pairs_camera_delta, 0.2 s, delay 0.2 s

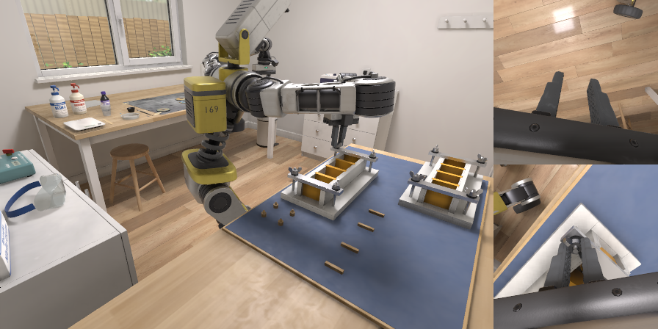R 324 -77 993, -1 91 42, 97 -10 24, 15. L 85 -386 1419, -1 90 43, -93 15 -34, 32. Base. Camera 452, 1 -91 -42

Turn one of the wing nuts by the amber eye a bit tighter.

R: position x=+1 y=-1 z=+1 rotation rx=+0.0 ry=+1.4 rz=+0.7 grip=+17 | L: position x=+0 y=+0 z=+0 | base forward=+0 left=+0 turn_left=+0.0
